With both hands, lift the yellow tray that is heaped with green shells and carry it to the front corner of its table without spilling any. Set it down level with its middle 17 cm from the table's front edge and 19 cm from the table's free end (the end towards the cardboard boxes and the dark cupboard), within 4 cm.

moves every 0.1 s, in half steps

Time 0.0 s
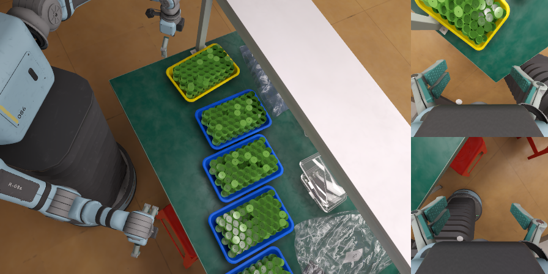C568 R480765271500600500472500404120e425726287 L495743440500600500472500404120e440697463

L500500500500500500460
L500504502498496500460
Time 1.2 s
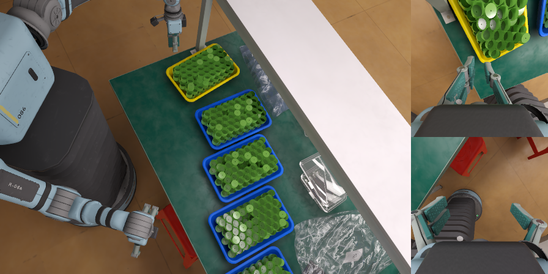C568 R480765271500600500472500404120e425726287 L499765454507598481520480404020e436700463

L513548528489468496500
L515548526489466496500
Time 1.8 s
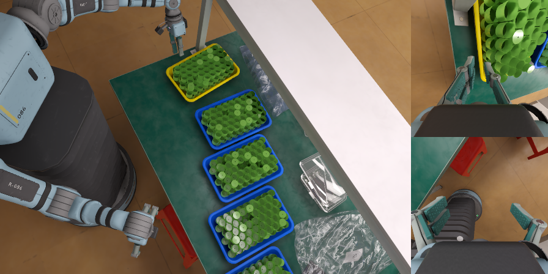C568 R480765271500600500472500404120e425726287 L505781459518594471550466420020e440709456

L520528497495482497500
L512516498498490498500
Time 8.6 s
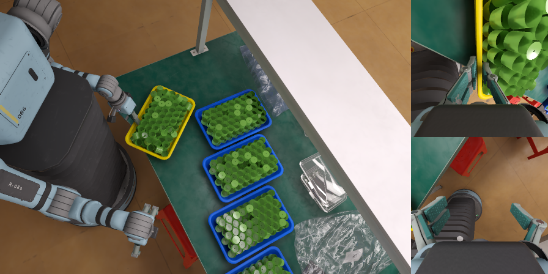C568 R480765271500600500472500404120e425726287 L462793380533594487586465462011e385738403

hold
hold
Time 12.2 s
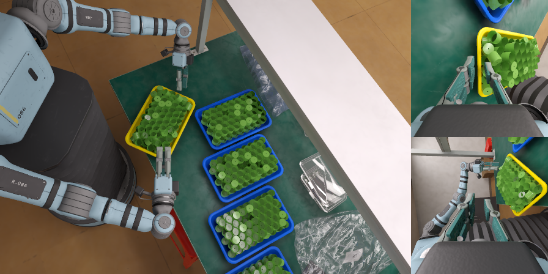C568 R493738328497521598500598479019e438712286 L507784419502582443466447423021e450719438

hold
R500502500
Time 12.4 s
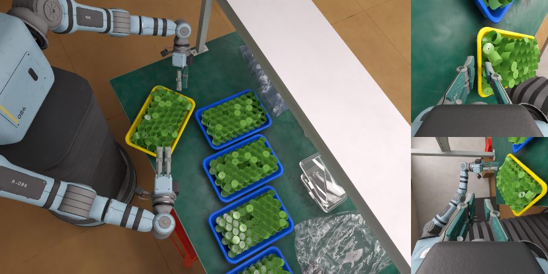C568 R493738328497521598500598479019e438712286 L507785419502582443466447423021e450719438

R500504500e500506500
R498508500e498512500 L500498500
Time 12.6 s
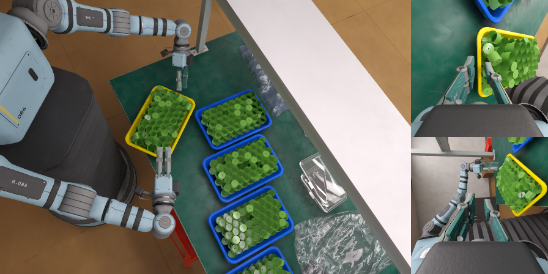C568 R494739328497521598501598479019e439712286 L507785419502582443466447423021e450719439

R498514500e498516500 Le497512507
R500518500e500518500 Le495516509
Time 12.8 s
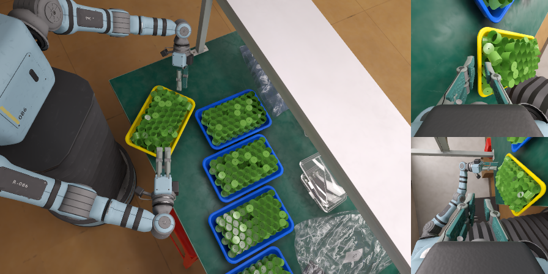C568 R493740329497521598500598479019e438714286 L507784419502582443466447422021e449720439

R500522498e500524500 Le494520511
R500524498e500528500 Le492522514
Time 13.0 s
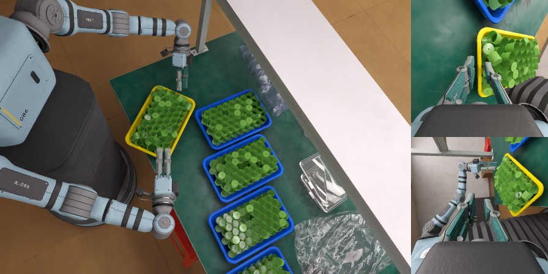C568 R493743328497521598500598479019e438716286 L507784419502582443466447422021e448723441

R500526500e500530500 Le495524515
R500532500e500532500 Le495526515
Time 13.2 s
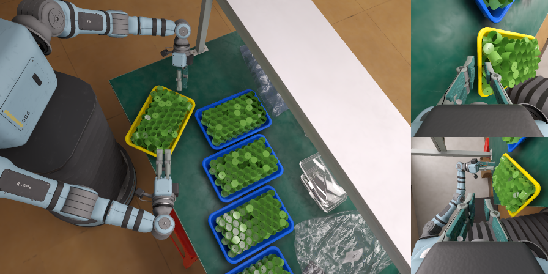C568 R493746328497521598500598479019e438719286 L507784419502582443466447422021e448725442

R500534500e500536500 Le495526517
R502536500e500538500 Le495528517
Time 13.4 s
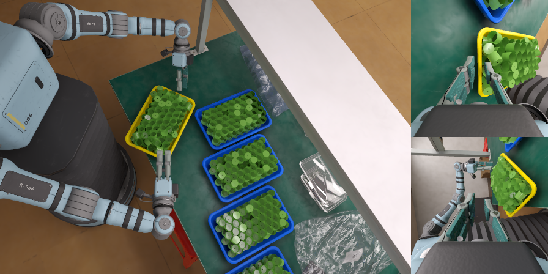C568 R493750328497521598500598479019e438723286 L507784419502582443466447422021e447728444

R500538500e500542500 Le497528517
R500540500e500540500 Le499526516
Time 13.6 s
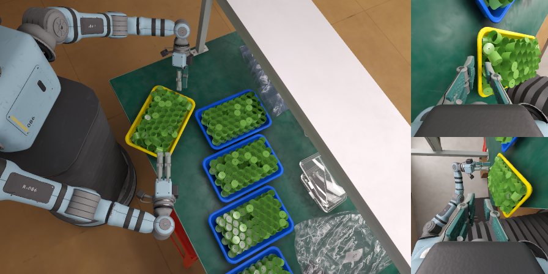C568 R493754328497521598500598479019e438728286 L507784419502582443466447422021e446731446

R500542500e502538500 Le499526516
R500544500e502538500 Le501526516
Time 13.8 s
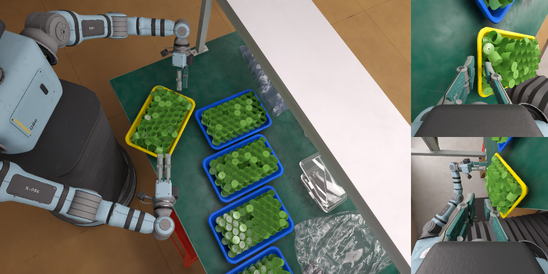C568 R493757328497521598501598479019e439732286 L507784419502582443466447422021e446734448

R500546500e502538500 Le500526514
R500546498e502538500 Le502524514
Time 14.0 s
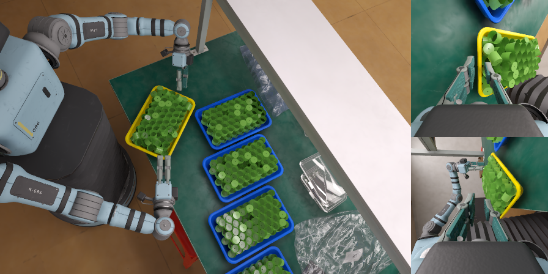C568 R493764329497521598500598479019e439736286 L507784419502582443466447422021e446737449

R500544498e502538500 Le502524514
R500542500e502540500 Le502524512
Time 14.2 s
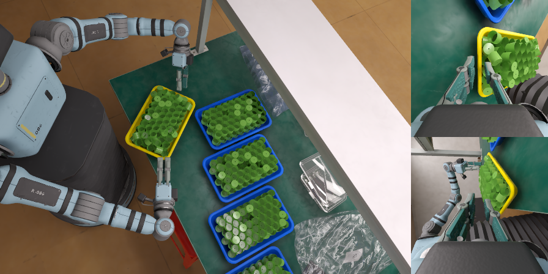C568 R493769328497521598500598479019e439740286 L507784419502582443466447422021e446739451

R500540500e500540500 Le504524511
R500538500e500540500 Le504522510
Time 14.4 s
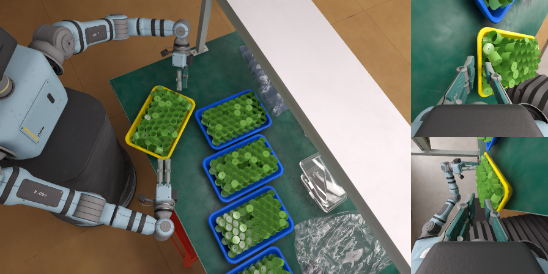C568 R493773328497521598500598479019e439744286 L507784419502582443466447422021e446742452

R500540500e500540500 Le504522510
R500540500e500540500 Le506524509
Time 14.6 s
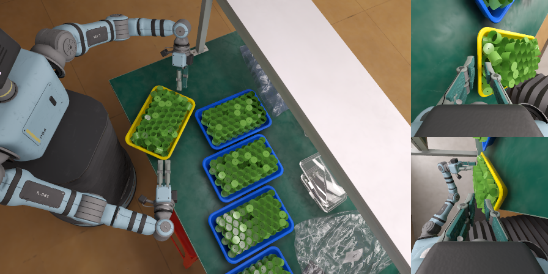C568 R493777328497521598500598479019e439748286 L507784419502582443466447422021e446744454

R500536500e500542500 Le506524509
R500534500e498544500 Le505524507
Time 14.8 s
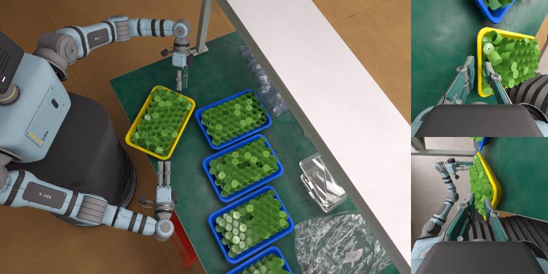C568 R493781328497521598500598479019e439753286 L507784419502582443466447422021e446746455

R500532500e496546501 Le507524507
R500528500e496542501 Le507522505
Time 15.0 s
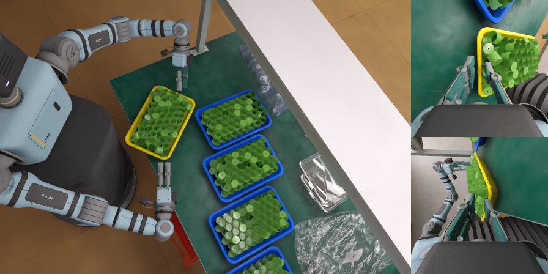C568 R493784328497521598500598479019e439758286 L507784419502582443466447422021e447749456

R500524498e498532500 Le505518503
R500522498e500522500 Le504514501
